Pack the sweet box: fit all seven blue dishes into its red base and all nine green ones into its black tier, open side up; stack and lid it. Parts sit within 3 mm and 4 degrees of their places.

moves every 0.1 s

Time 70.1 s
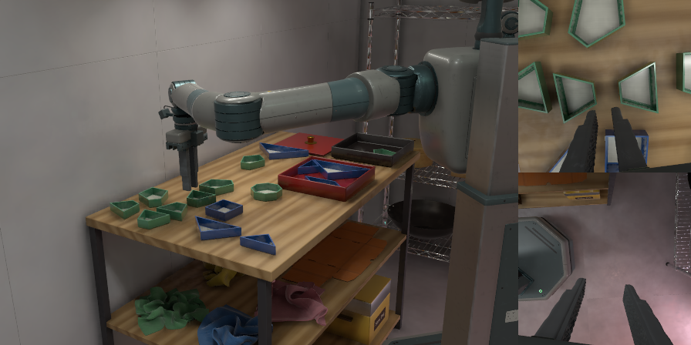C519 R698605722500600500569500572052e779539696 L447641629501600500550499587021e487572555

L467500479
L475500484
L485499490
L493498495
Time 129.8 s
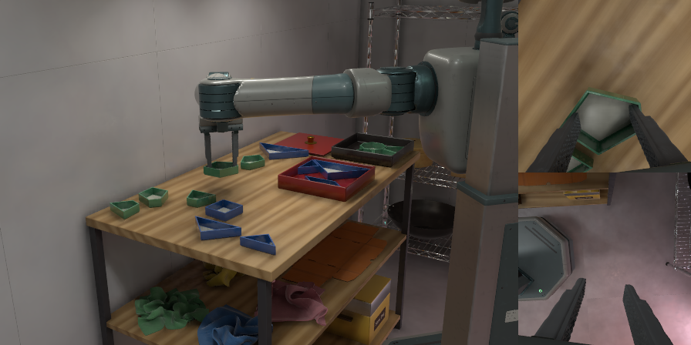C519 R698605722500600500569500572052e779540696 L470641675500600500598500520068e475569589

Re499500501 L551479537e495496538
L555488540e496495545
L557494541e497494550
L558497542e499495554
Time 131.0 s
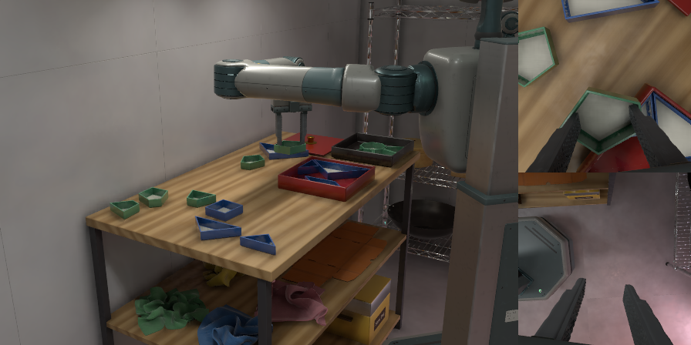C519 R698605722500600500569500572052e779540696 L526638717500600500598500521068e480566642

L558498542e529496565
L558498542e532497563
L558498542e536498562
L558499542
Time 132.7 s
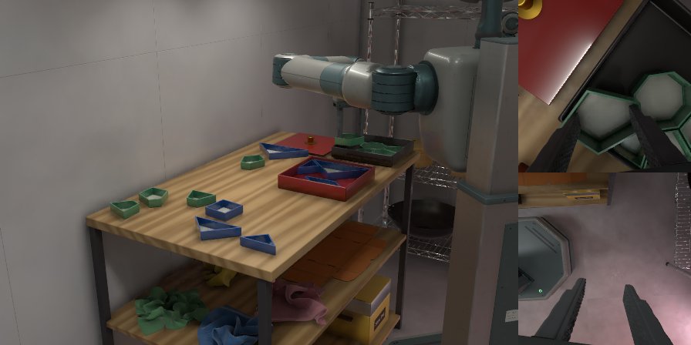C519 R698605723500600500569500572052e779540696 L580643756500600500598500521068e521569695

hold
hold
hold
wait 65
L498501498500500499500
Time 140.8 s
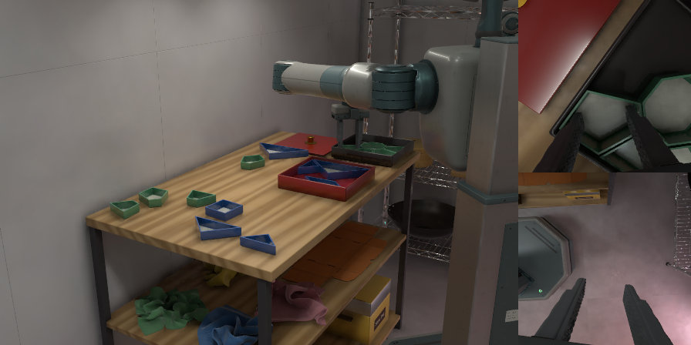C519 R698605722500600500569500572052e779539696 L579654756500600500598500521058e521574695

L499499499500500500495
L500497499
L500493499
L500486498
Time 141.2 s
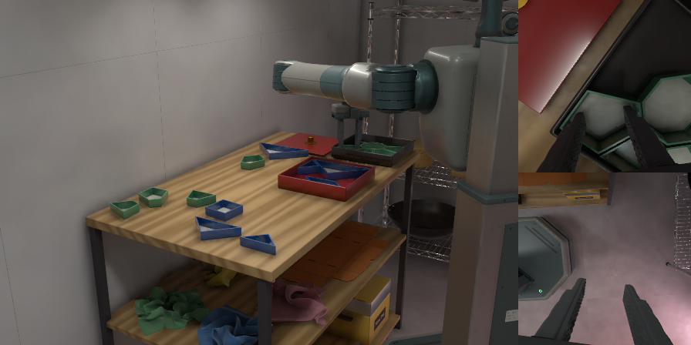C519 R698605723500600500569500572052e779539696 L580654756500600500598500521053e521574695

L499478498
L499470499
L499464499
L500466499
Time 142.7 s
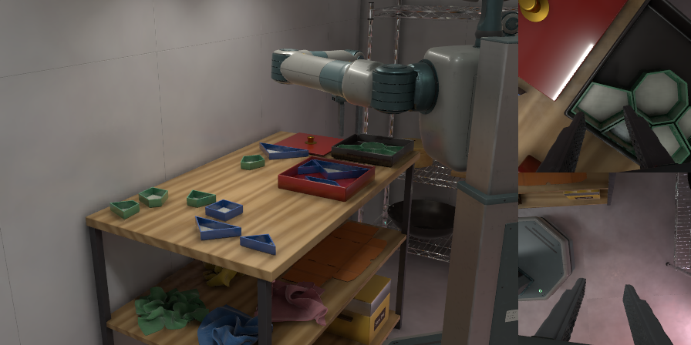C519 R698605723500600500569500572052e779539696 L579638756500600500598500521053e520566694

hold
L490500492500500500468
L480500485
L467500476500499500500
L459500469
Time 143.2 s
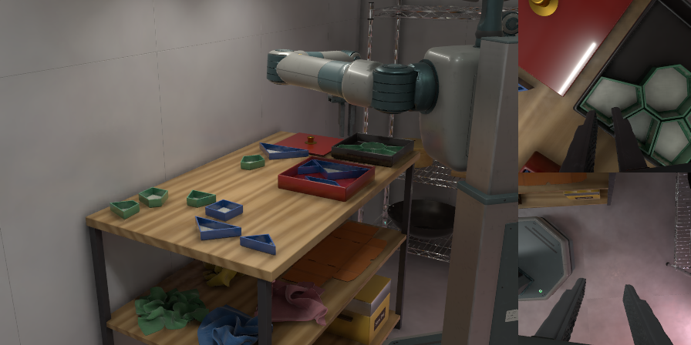C519 R698605723500600500569500572052e779539696 L574638752500600500598500522021e515566691

L451500463501497500500
L446500459501497501500
L443500457500496501500
L442500456500495501500
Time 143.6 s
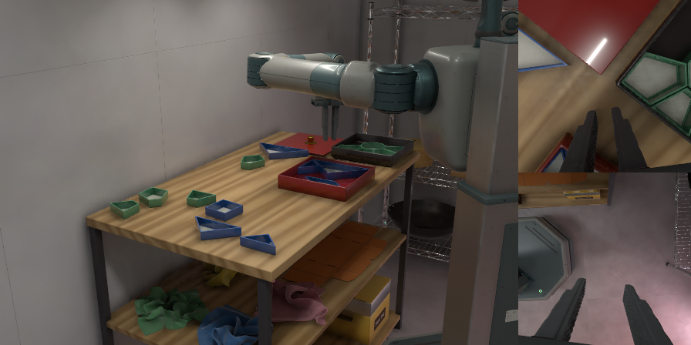C519 R698605722500600500569500572052e779539696 L557638740500600501597500525021e500566676

L442500456500495501500e461500446
L442501456500495501500e464499444
L443500456500495502500e468498444
L443501456500495502500e470500441
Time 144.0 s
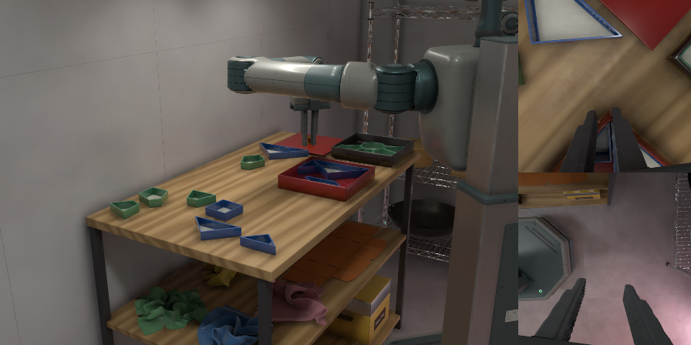C519 R698605722500600500569500572052e779539696 L538639726498600502595501530021e487566657

L443500456500495502500e474502441
L442500456500495501500e477500438
L442500457501495501500
L443500457501495501500
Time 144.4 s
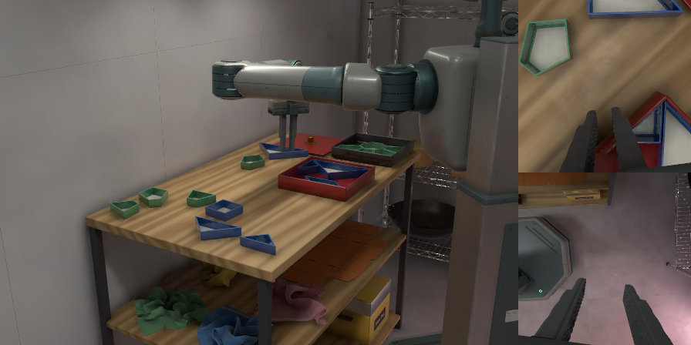C519 R698605722500600500569500572052e779539696 L518639712497600503593502536021e478566636

L443500456501495502500
L443500456500495502500
L443500456500494502500
L442501457501494501500
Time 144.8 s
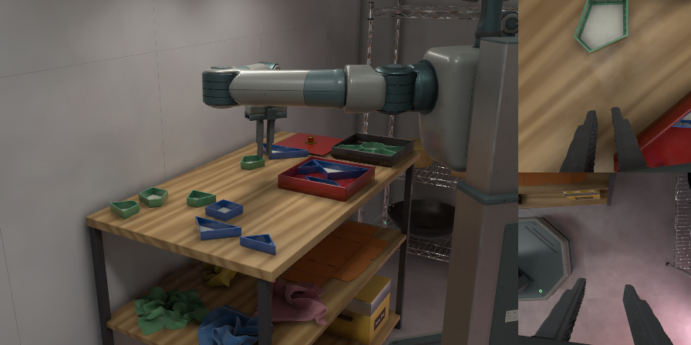C519 R698605722500600500569500572052e779539696 L499639698495600504591503541021e474567616

L442501457501495501500
L443500456501495502500
L443500456501495502500
L443500456501495502500
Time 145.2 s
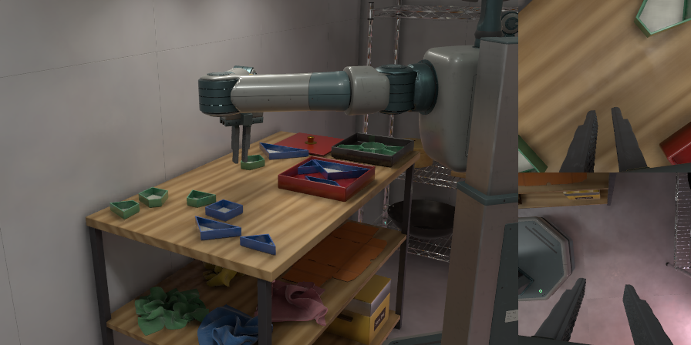C519 R698605722500600500569500572052e779539696 L479640684494600505588503547021e474568597

L443500457501495502500
L443499457501495502500
L443499457501495502500
L443500456501495502500e508502468
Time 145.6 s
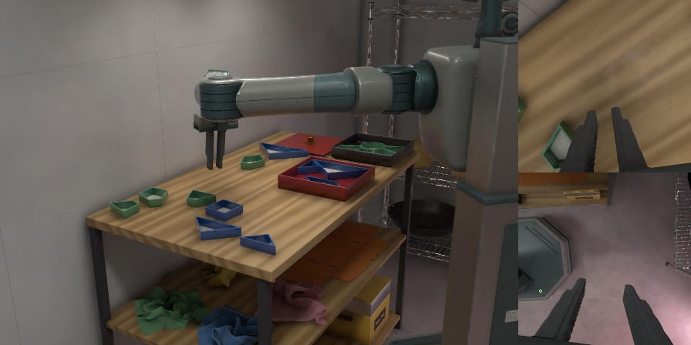C519 R698605722500600500569500572052e779539696 L462640672492600506586504551021e476568582

Re499502502 L443500456501495502500e508503472
L443500456501495502500e507504476
L443499457501494501500
L443500457501494501500
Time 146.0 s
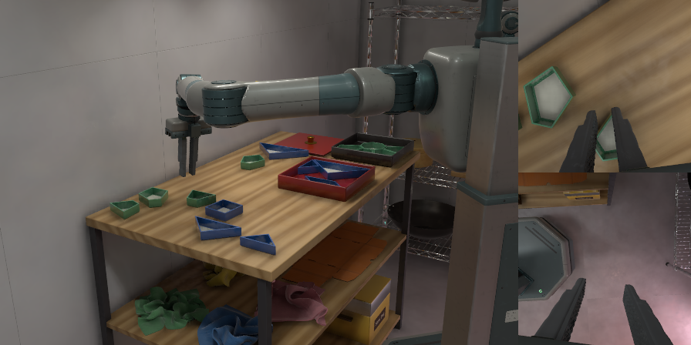C519 R698605722500600500569500572052e779540697 L441641656491599506582504557021e479569573

L443500457501495502500
L443500457501495502500
L445499457501496502500
Re499499501 L448499460501497502500e500502500
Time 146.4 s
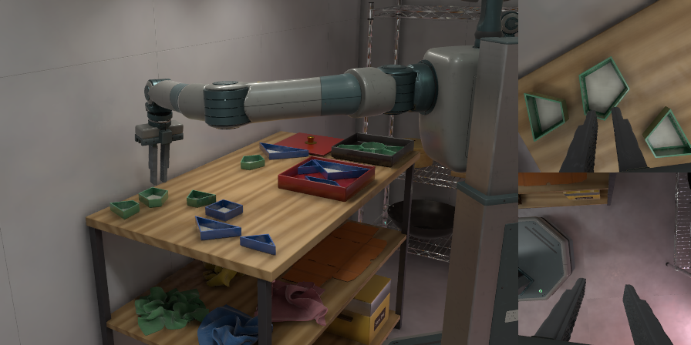C519 R698605722500600500569500572052e779540697 L421641643490599507579503561021e480568570

L453499464501498502500e499502503
L460499469e497503508
L468499475
L475499481
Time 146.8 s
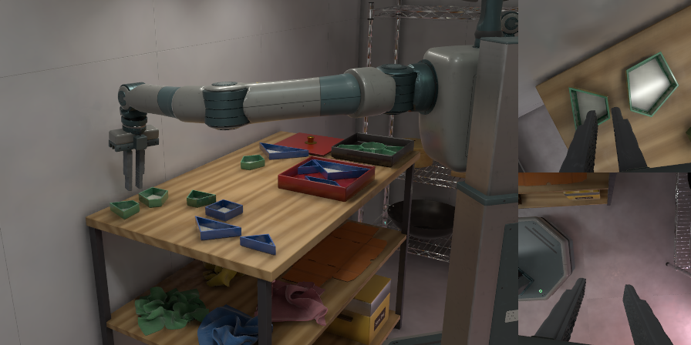C519 R698605722500600500569500572052e779540697 L407641632489599508578503563021e479569572

L485499488
hold
hold
L500498499
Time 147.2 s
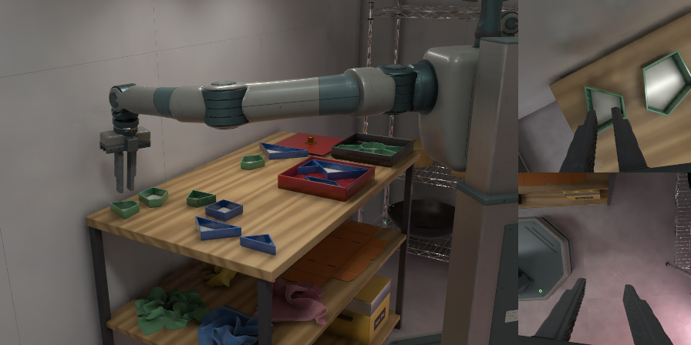C519 R698605722500600500569500572052e779540697 L403641629489599508578504563021e479569573

hold
hold
L500511501499499500500
L500524502
L500533502
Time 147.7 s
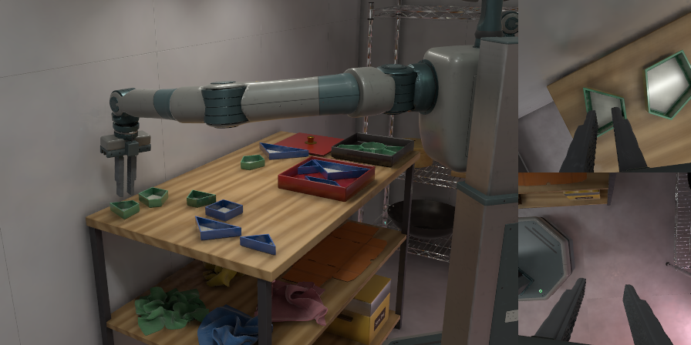C519 R698605722500600500569500572052e779540697 L402646630489599507577504563021e478569575

L500533500
L500526499
L501519499
L501511499
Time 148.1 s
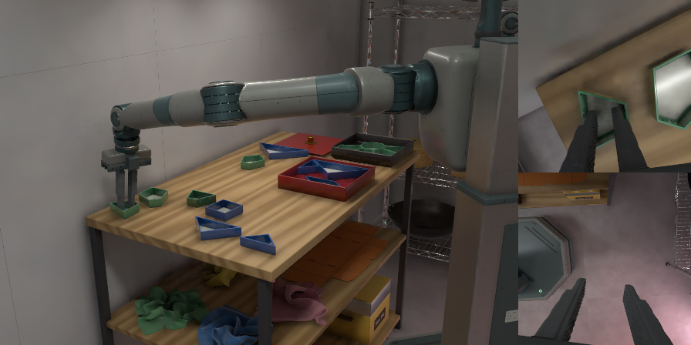C519 R698605722500600500569500572052e779540697 L402655630489599507577505563021e478569577

L501506500501500501522
L501503499
L501502499
L501501499
L501498499
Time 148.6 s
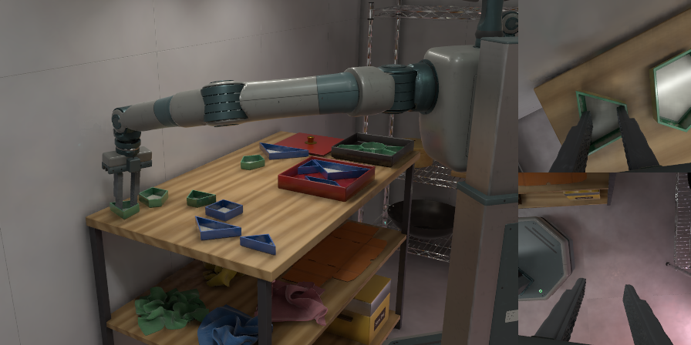C519 R698605722500600500569500572052e779540697 L402656630488599507577505563035e478569577

L501491499
L501481499
L501470499
L502464500500500500500
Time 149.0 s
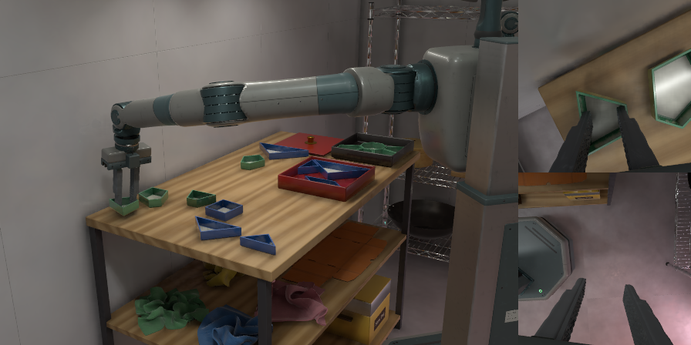C519 R698605722500600500569500572052e779540697 L402653630488599507577505563035e478569576

L501466499
L501472500
L501482499
hold
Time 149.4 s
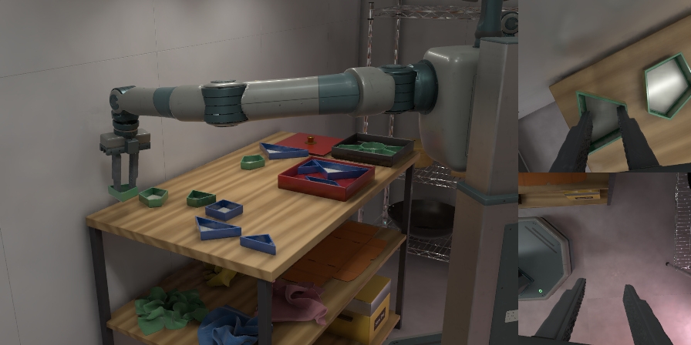C519 R698605722500600500569500572052e779540697 L402643630488599507577505563035e478568575

hold
hold
L501498500
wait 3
L502497500
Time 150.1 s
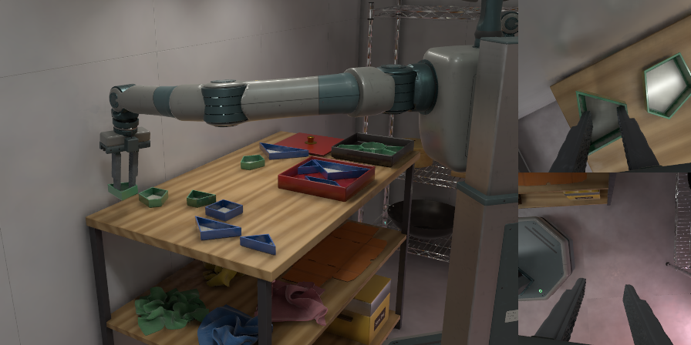C519 R698605722500600500569500572052e779540697 L402642630488599507577505563035e478568575

L503497501
hold
hold
hold
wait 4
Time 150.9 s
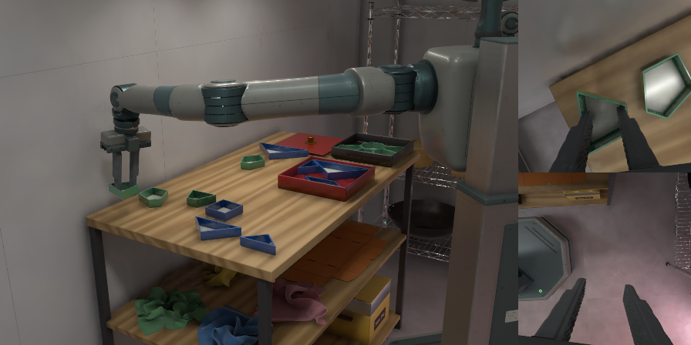C519 R698605722500600500569500572052e779540697 L402642630488599507577505563035e478568574

L509498506e502504499
L519498514
L532498524500502500500
L542497531500503500500
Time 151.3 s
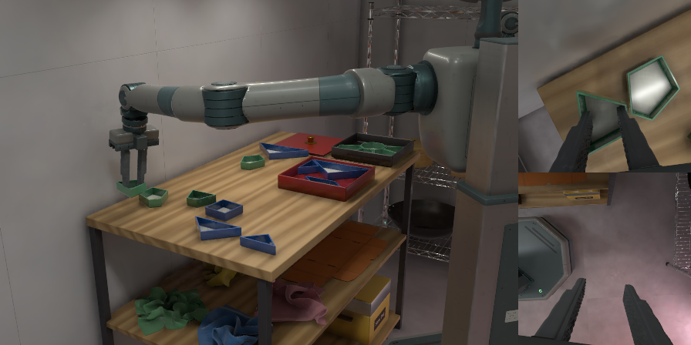C519 R698605722500600500569500572052e779540697 L409642635488599507578505563035e479569573

L550497538500506500500
L555497542499508499500
L557497544499511499500
L558497545499512499500
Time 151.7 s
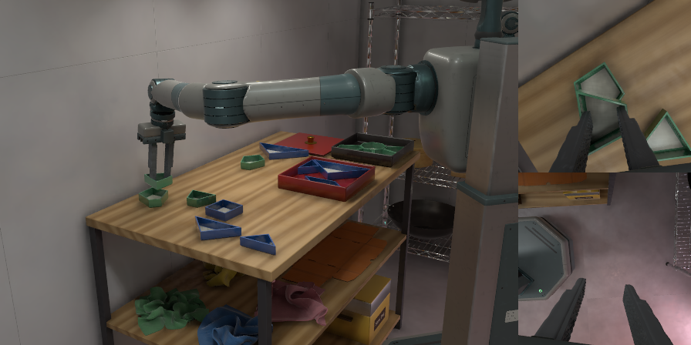C519 R698605722500600500569500572052e779540697 L426641649489599507583506555035e479568572

L559497544500513499500
L559497544500513499500
L559498545500513498500
L559497545499513498500
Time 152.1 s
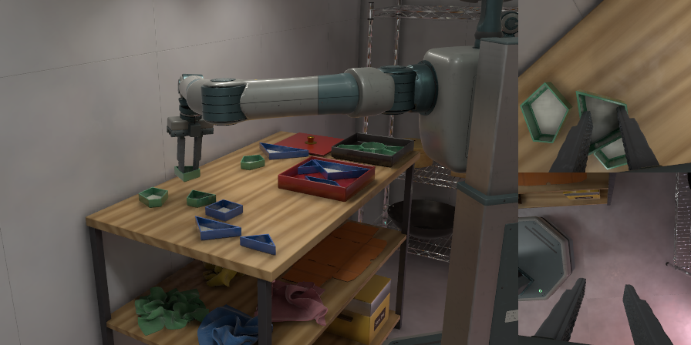C519 R698605722500600500569500572052e779540697 L446641664490599508591505542035e478568576

L559498545499513499500
L559497545499513499500
L559497545500513499500
L559497545500513499500e493500540
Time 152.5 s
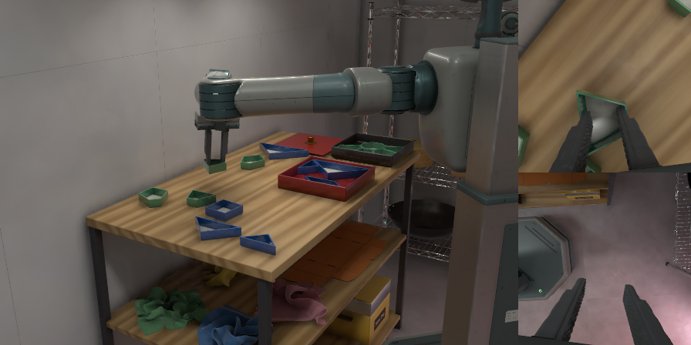C519 R698605722500600500569500572052e779540697 L465640679492599508596505528035e475568587

Re500498500 L559498544500513499500e494498544
L558497544500513499500e495496548
L558497545500513499500
L559496545500513499500
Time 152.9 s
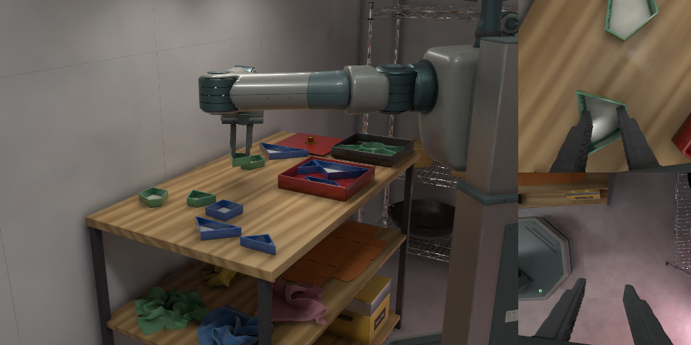C519 R698605722500600500569500572052e779539697 L484640694494599509599505514035e474567602

L559497545500513499500
L558497544500513499500
Re499501501 L558497544500513499500e506497560
L558497544501513499500e509497560
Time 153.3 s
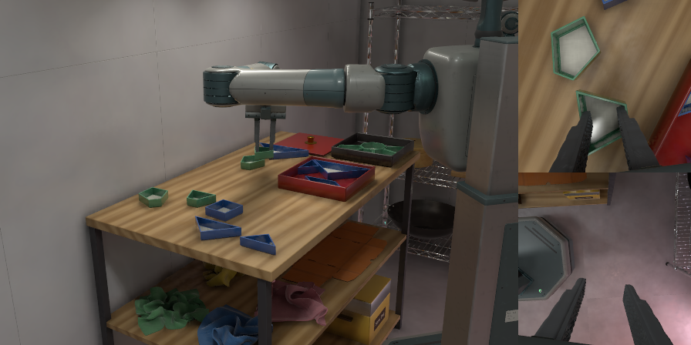C519 R698605722500600500569500572052e779539697 L504639709496600509600504499035e475567621

L558497545501513500500e513496563
L559498545501513500500e516497563
L559498545501513500500
L558497544501513499500
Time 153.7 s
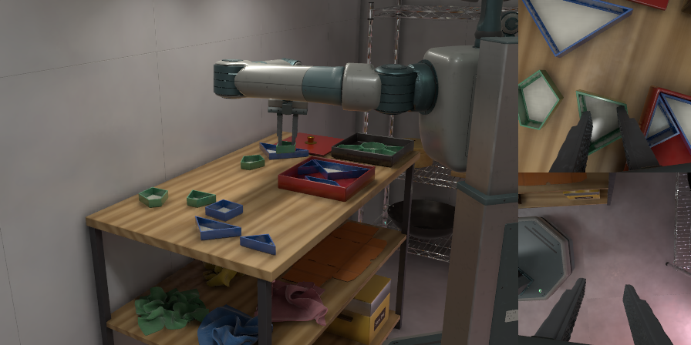C519 R698605723500600500569500572052e779540697 L523639724498599510599504484035e480566642

L558497544501513499500
L558497544501513499500
L558498545501513500500e534498561
L558497545501513500500
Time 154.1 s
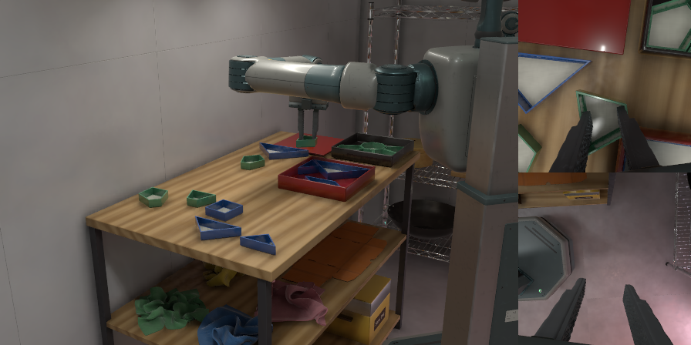C519 R698605723500600500569500572052e779540697 L542639738500599510595504469035e489566661

L558497545501513500500
L558497544501513500500
L557498544501513500500
L557498544502512499500
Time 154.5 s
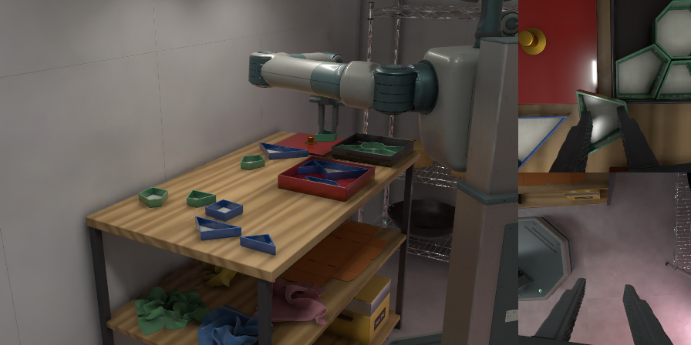C519 R698605723500600500569500572052e779540696 L561638753501599510589504455035e503565680

L556500543502510499500
L553502541502508500500
L547506536501506500500e547504536
L540508531
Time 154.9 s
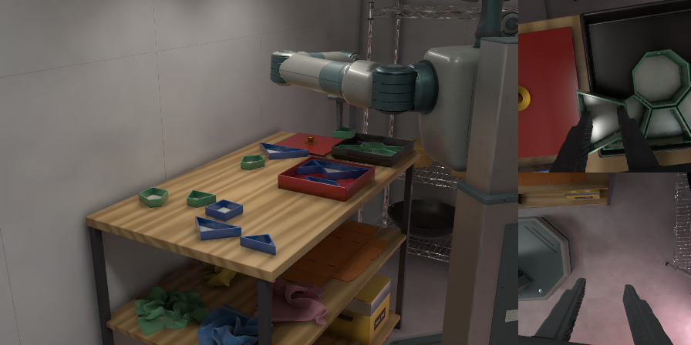C519 R698605723500600500569500572052e779540696 L579639767503599511585503447035e519567694

L530511524501502500500
L522511517
L512508509
L506503504
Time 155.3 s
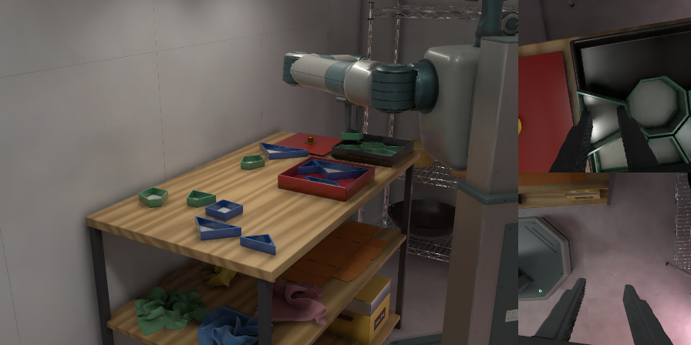C519 R698605723500600500569500572052e779539697 L586643773503599511584504446035e529569700

hold
hold
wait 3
L498499498
L498499497
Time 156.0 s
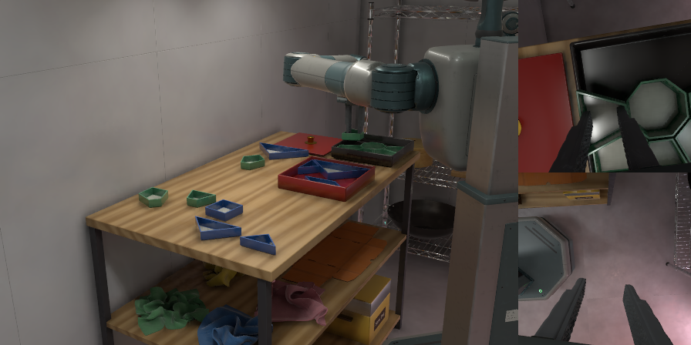C519 R698605723500600500569500572052e779539696 L587643773503599512584504446035e530569700

hold
hold
hold
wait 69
L499501498501499499500
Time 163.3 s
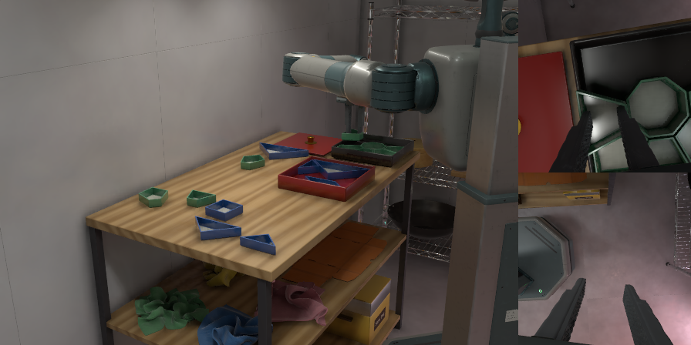C519 R698605723500600500569500572052e779539696 L586643772503599512584504446035e529569700

L499503498
L499509498501499499500
L499514498
L499519498
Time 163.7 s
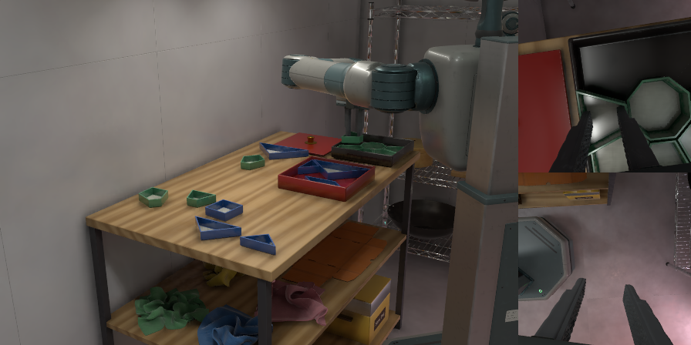C519 R698605723500600500569500572052e779539696 L586647772503599513585504447035e528571699

L500520499
L500517499
L500513499
L499508499
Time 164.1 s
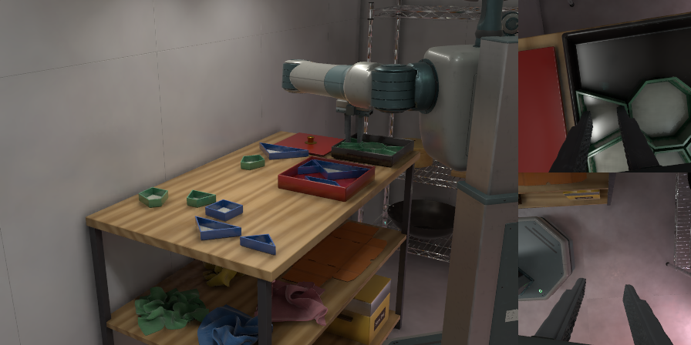C519 R698605723500600500569500572052e779539696 L586653772504599512585504447035e529574699

L499505499
L499502499
L500501498501500500490
L500500498501500500490
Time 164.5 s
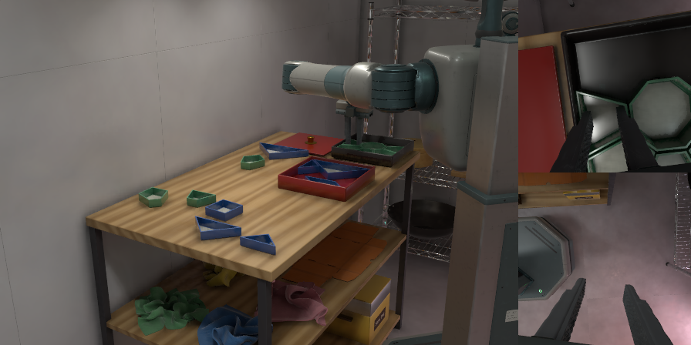C519 R698605723500600500569500572052e779539696 L586654772503599513585504447025e529575699

L500499498500500500490
L499497499500500500496
L499493499
L499486499
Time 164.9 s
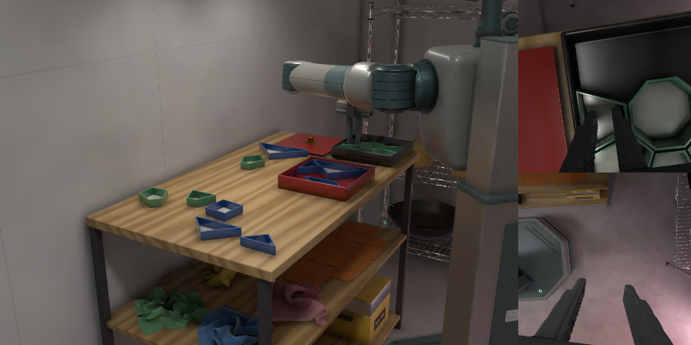C519 R698605723500600500569500572052e779539696 L586653772503599513585504447021e529575699

L499478499
L499469499
L500465499
L500466499
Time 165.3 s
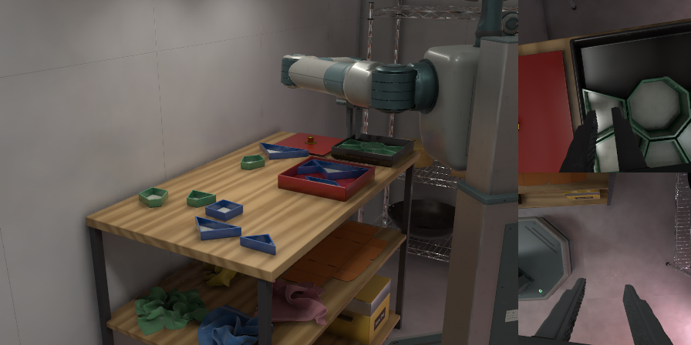C519 R698605723500600500569500572052e779539696 L586643772503599513585504447021e528570699

L500473499
L499482499
hold
hold
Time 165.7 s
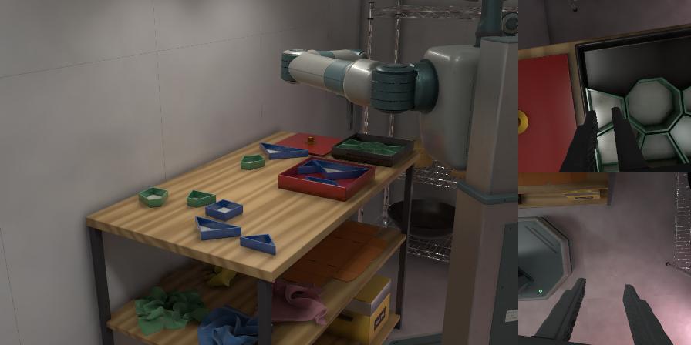C519 R698605723500600500569500572052e779539696 L586638772503599513585504447021e528566699

hold
hold
L491499492500500500532
L481500484
L467500475500501500500
